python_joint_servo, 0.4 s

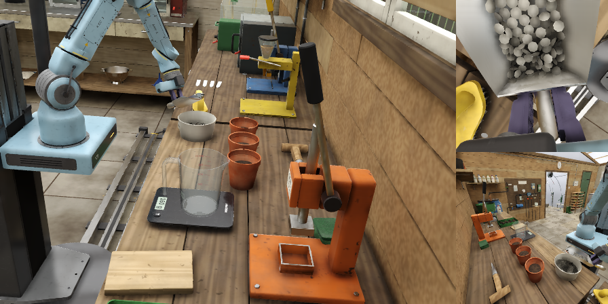R joints -40 30 6 122 -68 50 123, 427 226 93, 36 -37 -86, -71 -71 0, 17. Torso joints 540. Camera 628 -1308 668, 0 89 -45, 100 4 7
arm.servo_j([-0.707, 0.517, 0.099, 2.134, -1.183, 0.879, 2.145])
arm.gripper.move(0.017)
torso.move(0.540)

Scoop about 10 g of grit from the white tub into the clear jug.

arm.servo_j([-0.626, 0.411, 0.090, 2.213, -1.163, 0.828, 2.053])
arm.gripper.move(0.000)
